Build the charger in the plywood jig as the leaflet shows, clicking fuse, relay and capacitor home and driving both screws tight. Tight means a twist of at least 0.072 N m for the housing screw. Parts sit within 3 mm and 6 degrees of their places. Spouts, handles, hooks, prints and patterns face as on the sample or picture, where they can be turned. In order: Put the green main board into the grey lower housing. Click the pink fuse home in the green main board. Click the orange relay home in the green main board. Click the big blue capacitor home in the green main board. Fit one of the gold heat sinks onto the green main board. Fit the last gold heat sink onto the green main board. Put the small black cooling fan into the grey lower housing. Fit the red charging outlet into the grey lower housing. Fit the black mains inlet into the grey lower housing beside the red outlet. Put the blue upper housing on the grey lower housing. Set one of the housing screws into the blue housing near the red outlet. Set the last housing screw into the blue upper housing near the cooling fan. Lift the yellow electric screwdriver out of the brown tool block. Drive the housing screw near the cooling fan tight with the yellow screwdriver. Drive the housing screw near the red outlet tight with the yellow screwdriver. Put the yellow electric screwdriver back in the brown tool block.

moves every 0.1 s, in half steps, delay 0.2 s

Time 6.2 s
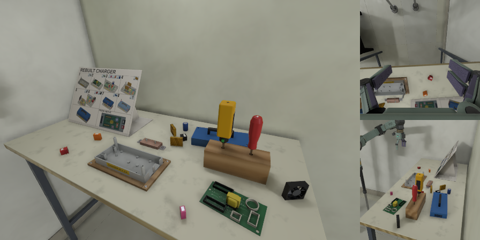C525 R373544337500600500414500551120e305511284

hold
B503499500
B512497502
B524493503
B537489505
B547486506
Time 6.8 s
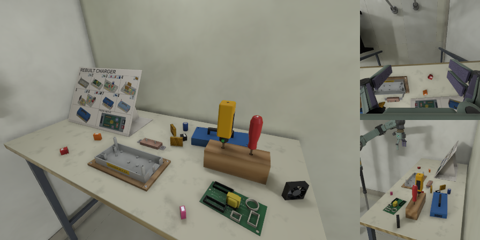C525 R374543338500600500414500550120e306511285

B554485507
B559484507
B563482508
B563482508
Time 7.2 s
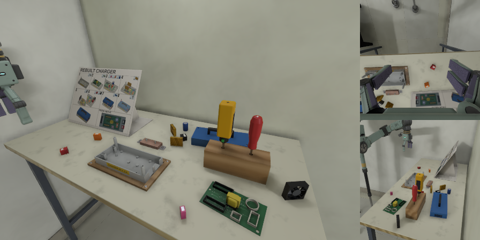C525 R387544354500600500413500549120e318512298

B560483508
B557484508
B549486506
B541489505
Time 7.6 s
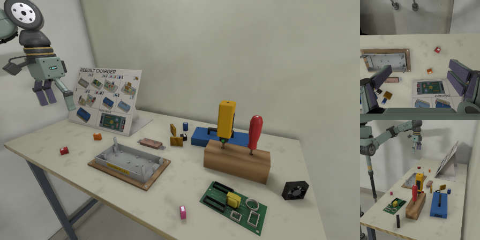C525 R404544377500600500411500546120e339511321

B530492504
B518495503
hold
hold
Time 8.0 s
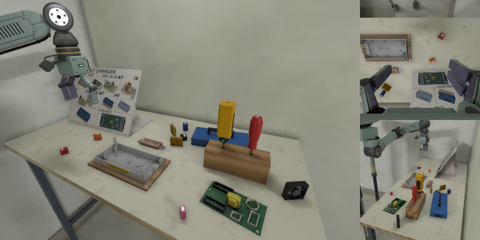C525 R412544388500600500411500545120e348511331

hold
hold
hold
hold
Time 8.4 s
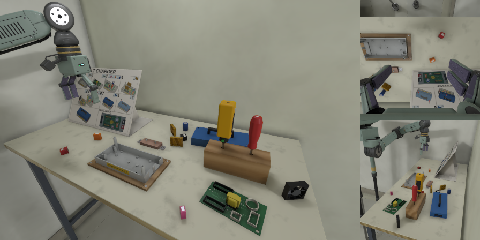C525 R412544387500600500411500545120e347511331

R515504491500494500500e504480494
R535510481500488500460e508462489
R558518468500480500460e515462500
R577522457500474500460e521472512
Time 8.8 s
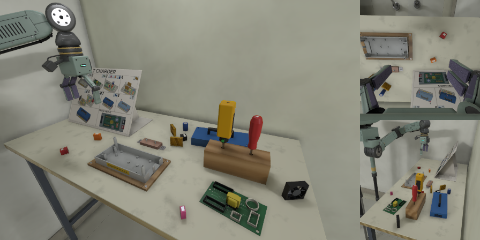C525 R414545386500600500410500543120e348510330

R592528450500468500460e528476522
R595528449500466500460e537474527
R593528450499468498460e538492539
R595528449499468498460e544506552
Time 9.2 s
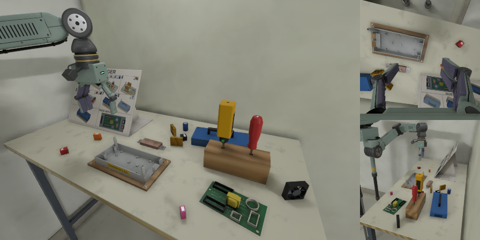C525 R431550377499600500403499524092e352503332

R595528449499468498466e552516560
R595528449499466498500e561516560
R595528449499466498500e568518561
R595528449500466500500e576516559
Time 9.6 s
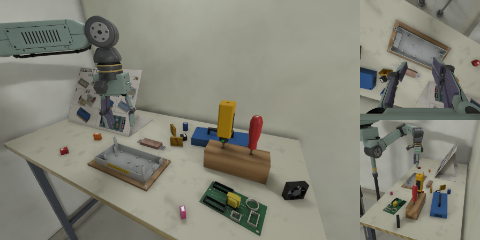C525 R451556366499600500400499500055e362502342

R595528449500466500500e585508553
R597528448501466497500e593516552
R595528449501468497500e595512544
R593528450499468498500e598502534
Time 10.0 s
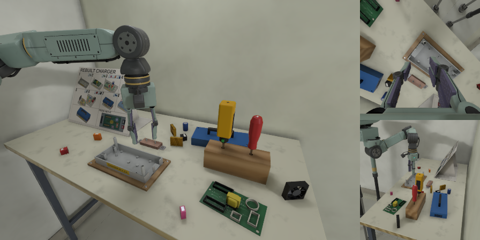C525 R471562355499600500403499475044e379505355

R593528450499466498500e606516532
R595528449500466500500e610520528
R595528449500466500500
R593528450501466497500
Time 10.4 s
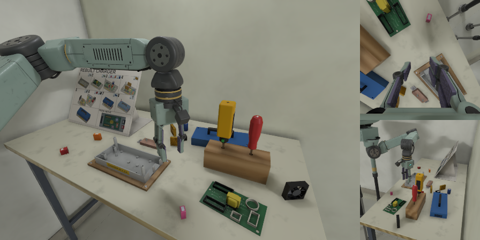C525 R492568344499600500412499453044e401507363

R593528450501468497500
R593528450501468497500
R591526453499468498500
R583522457499470498500
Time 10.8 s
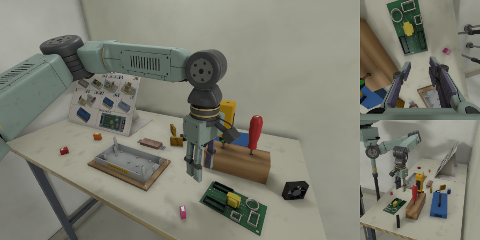C525 R512574333499600500426499433044e425508365

R564518468501478497500
R543512480501486497500
R520506491499492498500
R505502497
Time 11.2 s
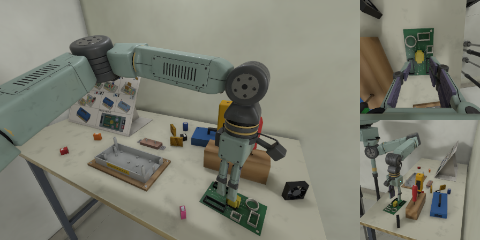C525 R528579324500600500440500420044e445508361

hold
hold
hold
R498506501
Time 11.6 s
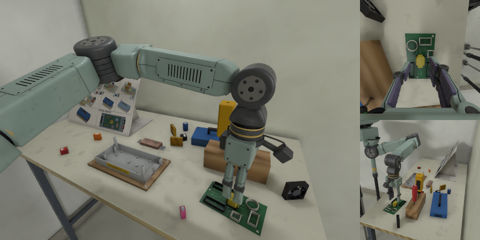C525 R529579323500600500442500419044e447509360

R498512501
R498516501502498499500
R498516501
R500520500
R500526500
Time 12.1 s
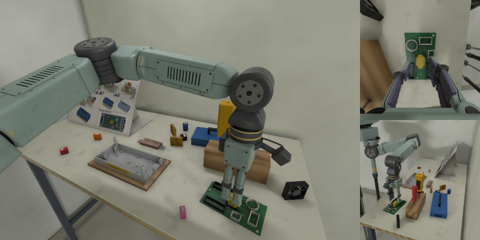C525 R529581324500600500442500418044e447510361

R500528500
R500524500500500500460
R500514500500500500460
R500506500500500500460
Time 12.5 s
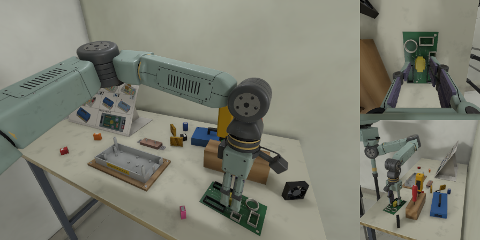C525 R529586324500600500443500418044e447512361

R500502500500500500463
hold
hold
hold
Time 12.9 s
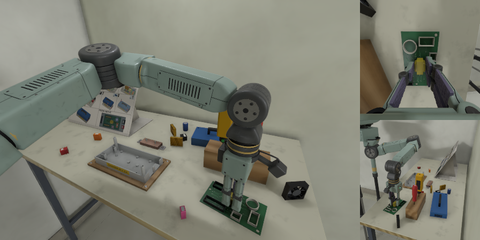C525 R529588324500600500443501418027e448513361

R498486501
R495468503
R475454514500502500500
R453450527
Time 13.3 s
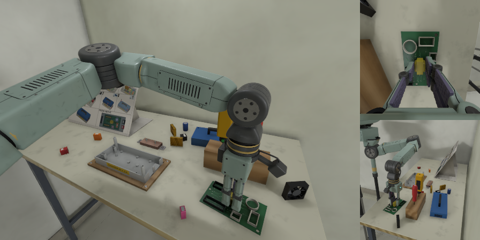C525 R529587324500600500443500418026e448512361

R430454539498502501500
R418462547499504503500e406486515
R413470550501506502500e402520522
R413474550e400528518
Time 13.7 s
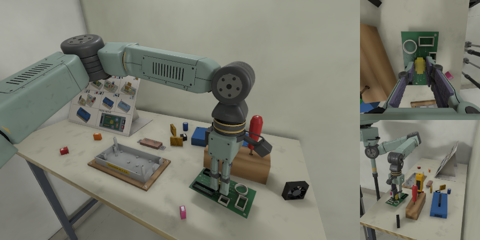C525 R520578329501600500441501419027e436507363

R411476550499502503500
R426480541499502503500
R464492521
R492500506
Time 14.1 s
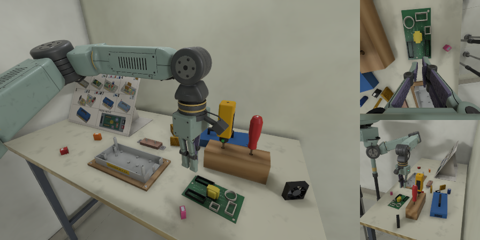C525 R501571339501600500439501421006e414510366

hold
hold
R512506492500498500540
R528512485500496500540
